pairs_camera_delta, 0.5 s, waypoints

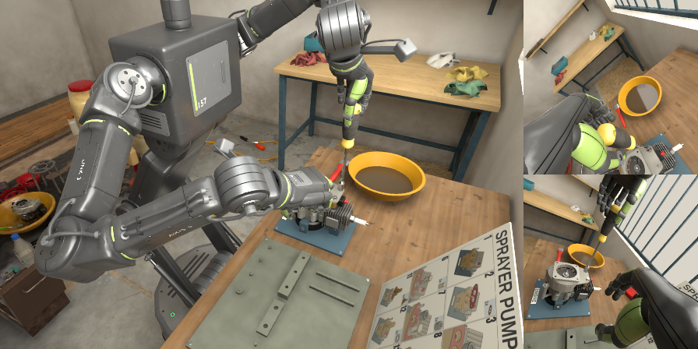R 82 60 645, 16 57 81, 82 -53 20, 46, tips 15 16 124, 24 77 126, 6 77 125, -10 40 66, -21 39 59. L 195 -126 706, 2 80 60, -53 52 -67, 46, tips 15 -16 124, 21 -77 126, 4 -78 126, -12 -78 122, -28 -80 109. Base. Camera 1476, -2 -80 -60

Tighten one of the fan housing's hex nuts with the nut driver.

R: position x=-1 y=-1 z=+0 rotation rx=+0.0 ry=+0.1 rz=-0.1 grip=+1 thumb thumb_x=+0 thumb_y=+0 thumb_z=+0 index index_x=+0 index_y=+1 index_z=+0 middle middle_x=+0 middle_y=+0 middle_z=+0 ring ring_x=+0 ring_y=+0 ring_z=+0 little little_x=+0 little_y=+0 little_z=+0 | L: position x=-1 y=+0 z=+1 rotation rx=+0.0 ry=-2.0 rz=-1.1 grip=-1 thumb thumb_x=+0 thumb_y=+0 thumb_z=+0 index index_x=+0 index_y=+0 index_z=+0 middle middle_x=+0 middle_y=+0 middle_z=+0 ring ring_x=+0 ring_y=+0 ring_z=+0 little little_x=+0 little_y=+0 little_z=+0 | base forward=+0 left=+0 turn_left=+0.0
